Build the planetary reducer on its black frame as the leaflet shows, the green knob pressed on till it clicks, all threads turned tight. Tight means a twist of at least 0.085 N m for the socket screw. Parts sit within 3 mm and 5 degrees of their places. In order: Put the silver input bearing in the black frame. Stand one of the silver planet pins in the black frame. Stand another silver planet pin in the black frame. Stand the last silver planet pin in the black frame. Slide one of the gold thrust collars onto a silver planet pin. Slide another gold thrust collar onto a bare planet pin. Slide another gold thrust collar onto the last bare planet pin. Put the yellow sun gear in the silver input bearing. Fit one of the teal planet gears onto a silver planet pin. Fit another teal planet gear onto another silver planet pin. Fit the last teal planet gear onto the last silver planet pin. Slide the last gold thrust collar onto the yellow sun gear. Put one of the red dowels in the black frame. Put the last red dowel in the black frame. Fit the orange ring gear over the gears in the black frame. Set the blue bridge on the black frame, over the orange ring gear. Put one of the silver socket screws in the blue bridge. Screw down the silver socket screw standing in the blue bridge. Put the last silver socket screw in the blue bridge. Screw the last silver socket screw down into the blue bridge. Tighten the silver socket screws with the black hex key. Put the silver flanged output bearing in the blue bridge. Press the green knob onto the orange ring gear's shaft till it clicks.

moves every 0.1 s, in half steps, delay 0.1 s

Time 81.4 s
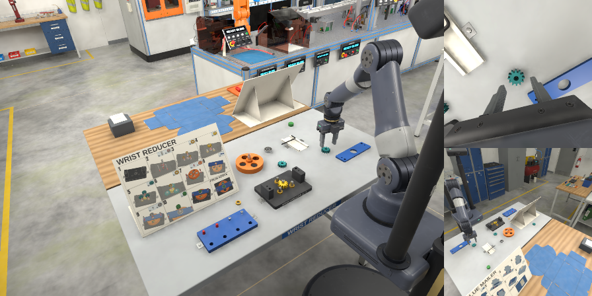C534 R609700538500600500597500525054e619580481

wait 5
R501498497
hold
hold
R501500497
hold
hold
hold
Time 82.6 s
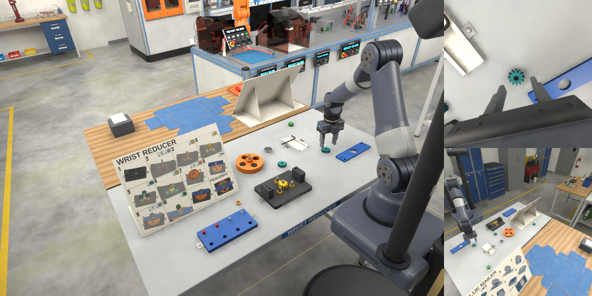C534 R609700537500600500597500525054e619579480

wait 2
R497518504
R493536508
R494540506
R498532501
R502518499
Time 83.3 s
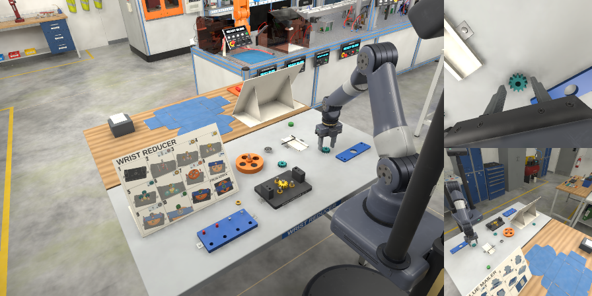C534 R608707539500600500597500525054e618584486

hold
hold
R502498499500500500460
R500498500500500500460
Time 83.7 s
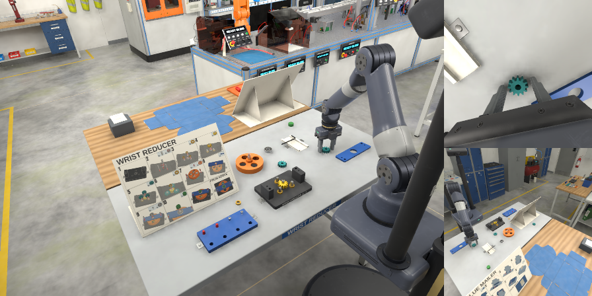C534 R608708539500600500597500525053e618584486

R499500498500500500460
R501500497500498500460
R501500497500500500490
R502500499500500500490
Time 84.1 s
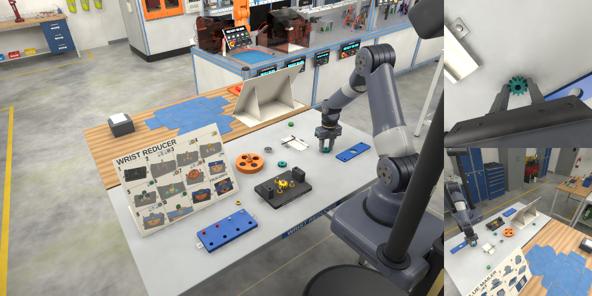C534 R608708539500600500597500525039e618584486

R500500500500500500490
hold
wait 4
R496478500
R484460500500498500500
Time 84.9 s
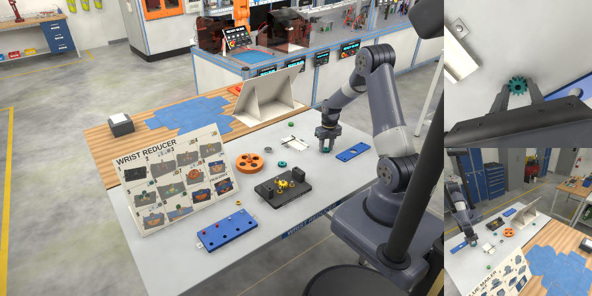C534 R608708539500600500597500525039e618583485

R453460501500496500500
R420472500500494500500
R405482493500492500500
R403486485500492500500
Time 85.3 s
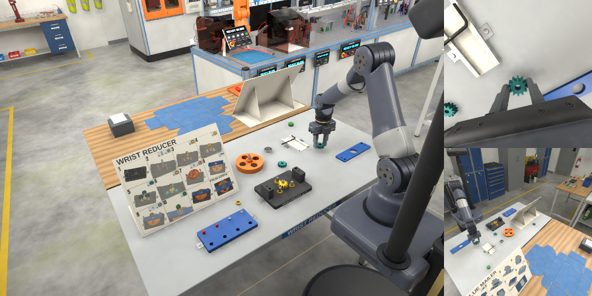C534 R595700539500600500596500529039e611582481

R406488469500490500500
R412488455501490502500
R419488439499492503500
R428486430499492503500
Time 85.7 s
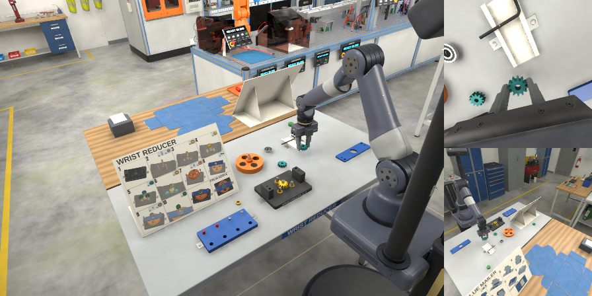C534 R574698531500600500593500536039e602580476

R437488423500492500500
R443488417500492500500
R444488414498492501500
R444488414498492501500
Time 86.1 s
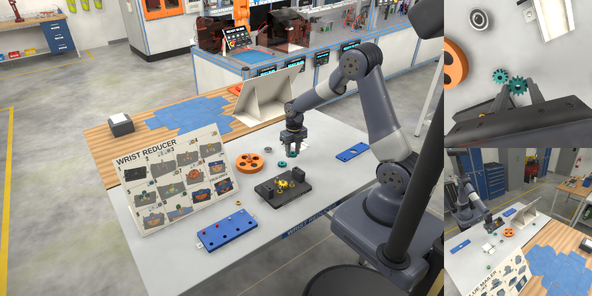C534 R560696513500600500591499541039e597576465

R447490415498492501500
R445488416501492502500
R448488421501492502500
R454490429498494501500
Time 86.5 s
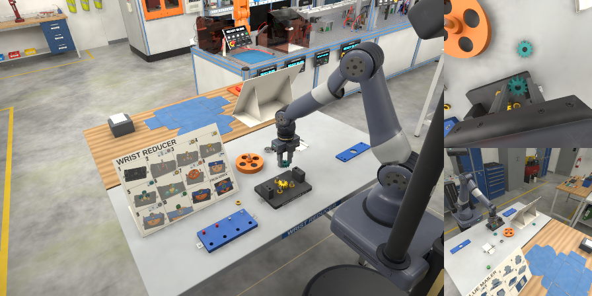C534 R548693494500600501588499547039e594574456

R465494444498496501500
R477494462498496501500
R490496482
hold
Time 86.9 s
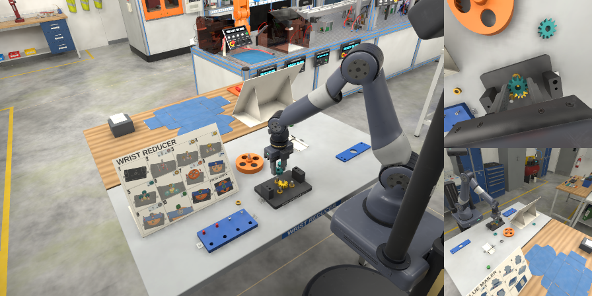C534 R541692483500600500587500550039e592574452

hold
hold
hold
hold
R503498501
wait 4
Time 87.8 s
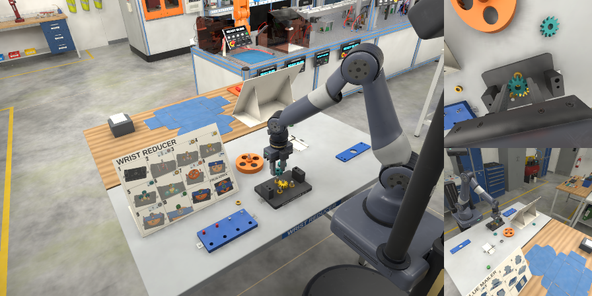C534 R541692484500600500587500550039e592574452

hold
R503516501
R501532502
R501532502
R502522499
R502516499
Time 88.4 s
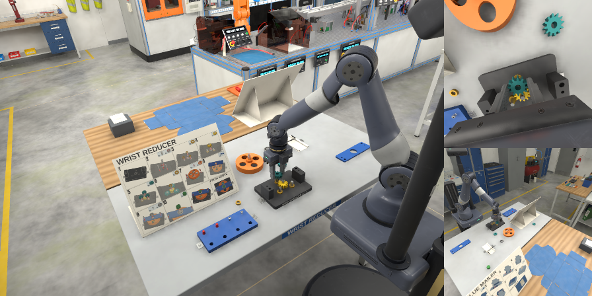C534 R541698484500600500587500550039e588576454

R502516499
R503518501
R503520501
R502514499
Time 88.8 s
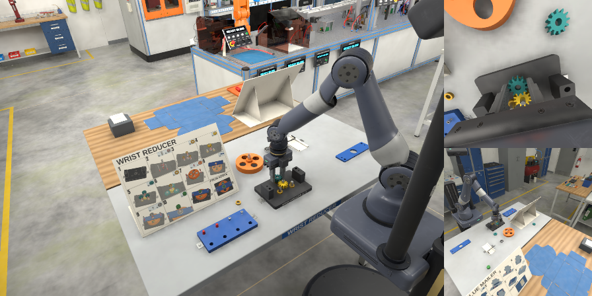C534 R541702484500600500587500550039e586578456

hold
hold
R502502499500500500510
R502502499500500500508
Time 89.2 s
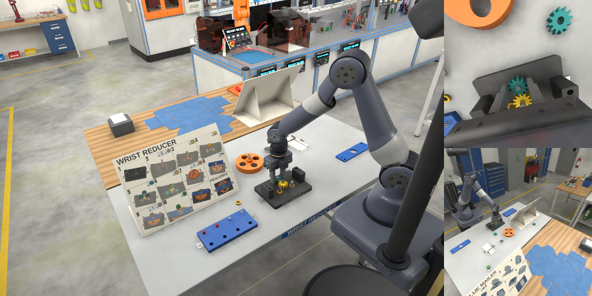C534 R541703484500600500587500550043e586578456

hold
hold
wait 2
R501478506
R501462518500498500500
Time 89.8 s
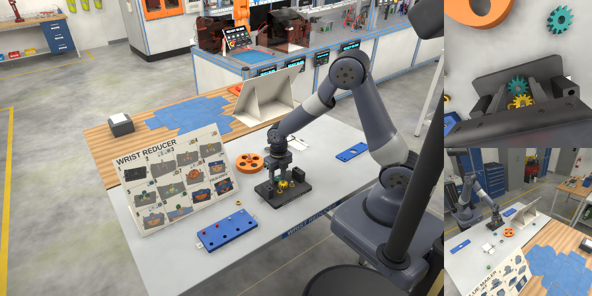C534 R541702484500600500587500550047e586577456

R500470550500490500500
R501490581500484500500
R512502596500480500500
R526506597500478500507
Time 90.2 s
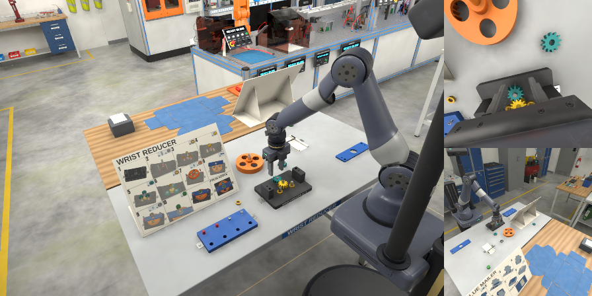C534 R540698497500600500582500557047e588579462

R541508583500480500500
R550506566500482500500
R546504546502486499500
R534502525502492499500
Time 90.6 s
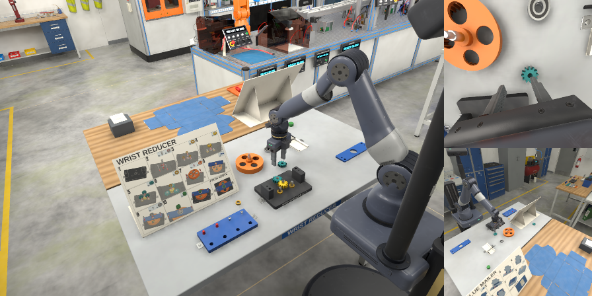C534 R549699514500600499573501569054e591582470

R519500510
R508498502501498502500
hold
hold
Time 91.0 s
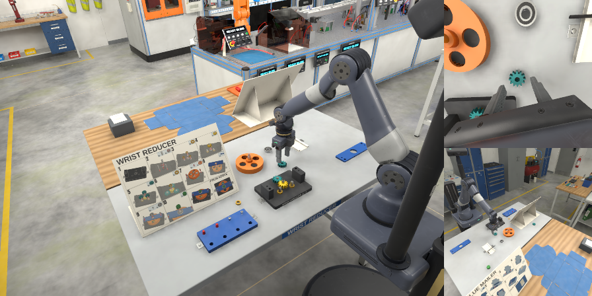C534 R552700516500600500571500571054e592582471

hold
hold
hold
hold
R501500497
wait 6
R500518500
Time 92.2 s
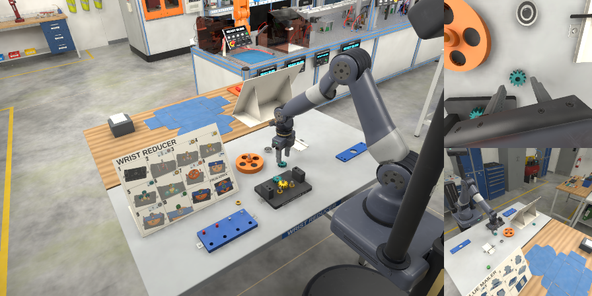C534 R552700516500600500571500571054e592582471

R498536501
R498540501
R501532502
R503518501
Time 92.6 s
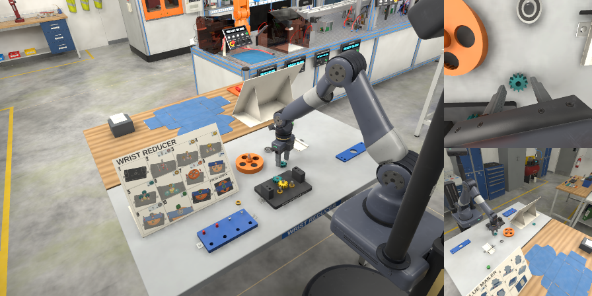C534 R552707516500600500571500571054e589586474

R502504499
hold
R502498499500500500460
R502498499500500500460
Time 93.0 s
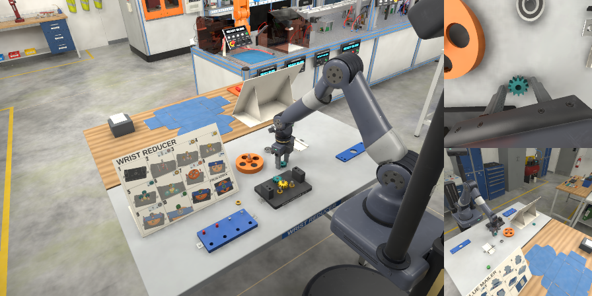C534 R552709516500600500571500571051e588586475

R502498499500500500460
R502498499500500500460
R502498499500500500490
R502498499500500500490
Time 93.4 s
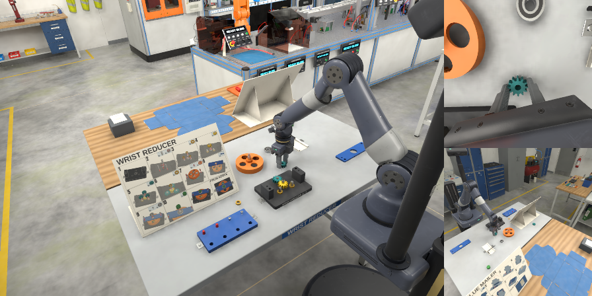C534 R552708516500600500571500571039e588586475

R502498499500500500490
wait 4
R499480498
R494460494500496500500
R477450478500486500500
R461450462500478500500
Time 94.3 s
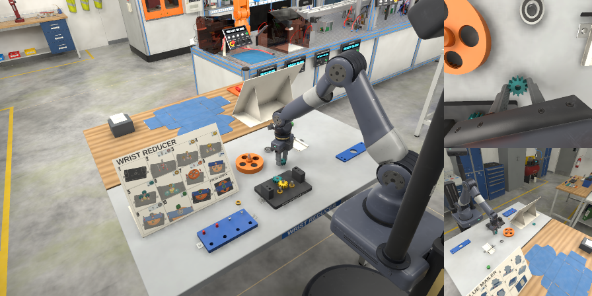C534 R549701514500600500567500574039e590583471

R471452447500472500500
R495456441500468500500
R521460443500468500500
R537466448500472500500
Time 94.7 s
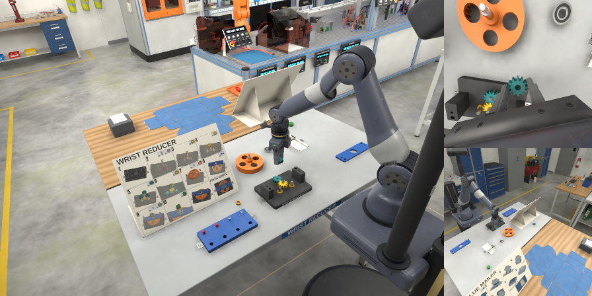C534 R548691501500600501546499589039e593576460

R537474459498480501500
R529484473497488499500
R517492489499494498500
R505496497500498500500
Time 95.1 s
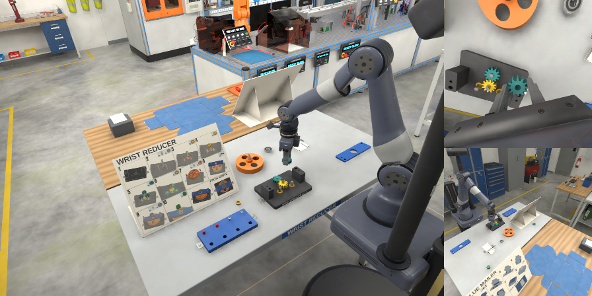C534 R553688496500600500539500592039e599572455

hold
hold
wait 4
B500501500
hold
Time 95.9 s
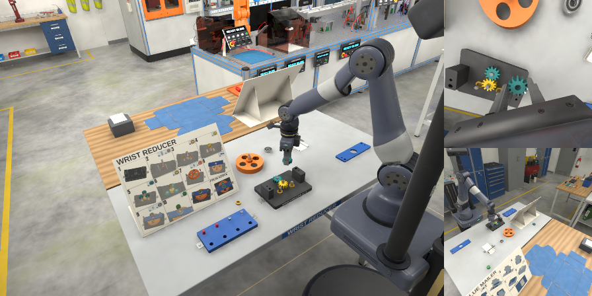C534 R553688496500600500539500592039e599572455

R502500499
hold
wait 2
R503502485500492500500
R503504469500482500500
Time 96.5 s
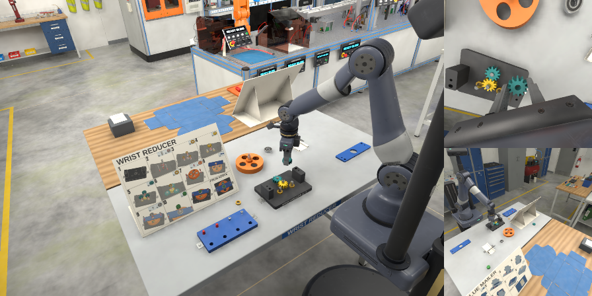C534 R553688495500600500536500593039e599571454

R504508450500474500500
R506510440500468500500
R505510438500466500500
R503510443498468501500
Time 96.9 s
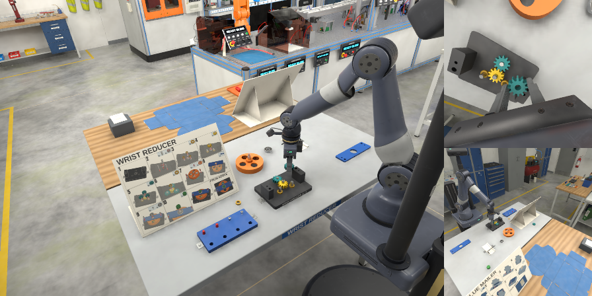C534 R553690484500600500518500598039e600570449

R503506455498474501500
R504504470498484501500
R504502486500492500500
R503500496
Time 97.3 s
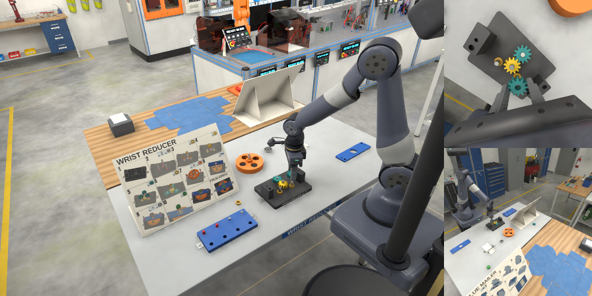C534 R554692476500600500501500600039e600569446

hold
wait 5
R501500502
hold
hold
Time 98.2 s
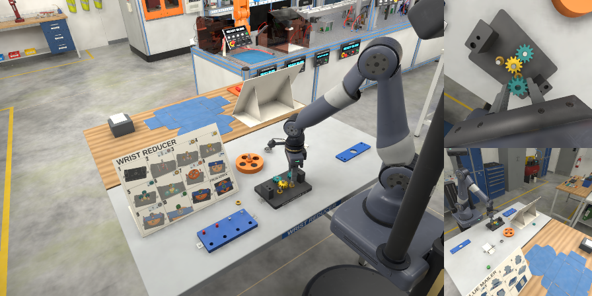C534 R554692476500600500501500600039e600569446

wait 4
R503516501
R503532501
R503532501
R503522501
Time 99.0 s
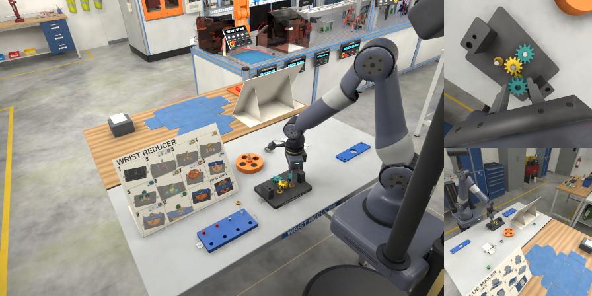C534 R554697476500600500501500600039e597571449

R504516500
R504516498
R502520499
R500522500
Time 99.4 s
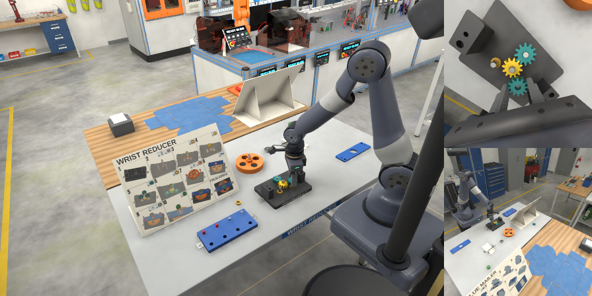C534 R554701476500600500501500600039e594572451

hold
R502502499
hold
hold
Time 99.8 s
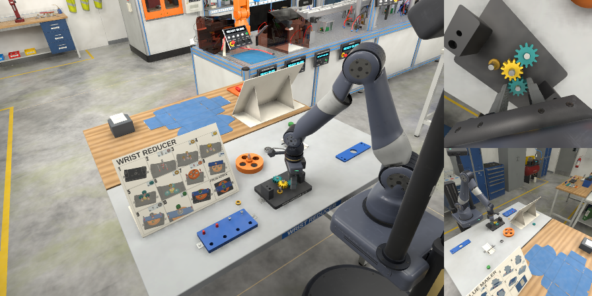C534 R554703476500600500501500600039e593573451

R503502501500500500510
R503502501500500500508
hold
hold
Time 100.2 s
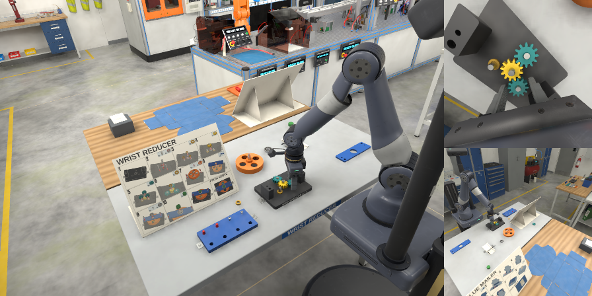C534 R554703476500600500501500600047e592573452

R502498499
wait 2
R502476499
R505452502
R524438507
R551432513
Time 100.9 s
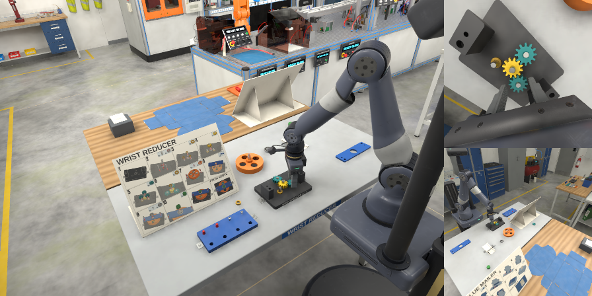C534 R555696476500600500501500600047e600569448

R575440520
R590454523499500498507
R596462525
R593464524
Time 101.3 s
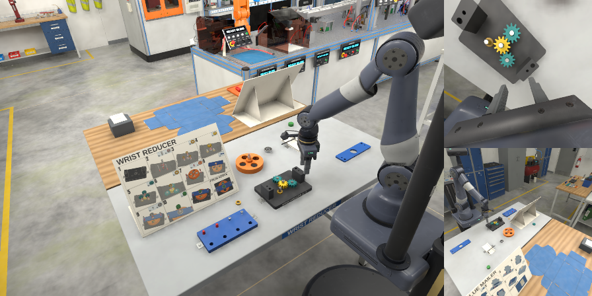C534 R572684481500600500501500600052e616564440

R590464523500500500500
R582468521
R563476516
R541484512
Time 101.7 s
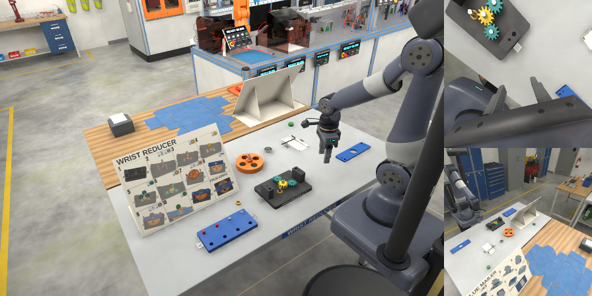C534 R590677486499600500501500600054e626563432

R522492506
hold
hold
hold
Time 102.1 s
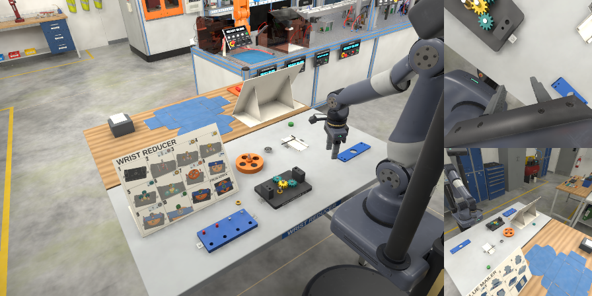C534 R594676487500600500500500600054e626563431

hold
hold
B500503500
B499507500
B498513500
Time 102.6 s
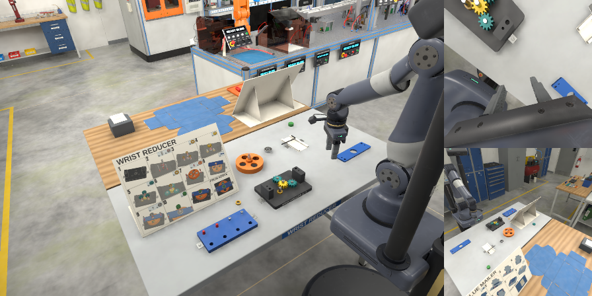C534 R592676486500600500500500600054e625563430

B497518500
B496523500
B495528500
B494533500
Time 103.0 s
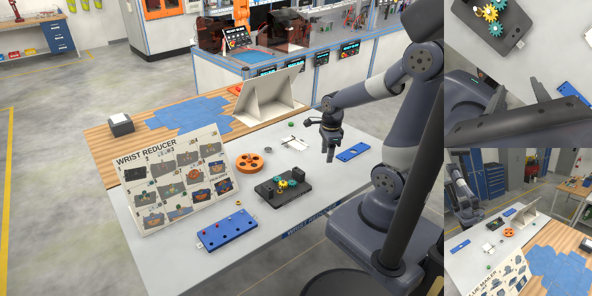C534 R585676480500600500501500600054e618563424

B494537500
B494542500
B493547500
B491551500
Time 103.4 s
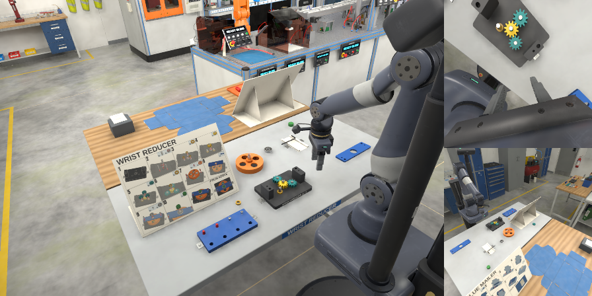C534 R571676469500600500500500600054e603563412

B491554500
B490558500
B490561500
B490562500
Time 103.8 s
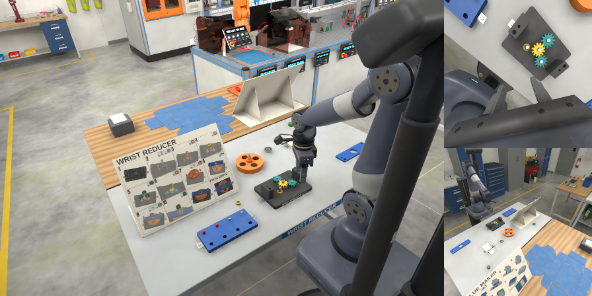C534 R548676450500600500501500600054e583563396

B489565500
B489567500
B489570500
B489570500
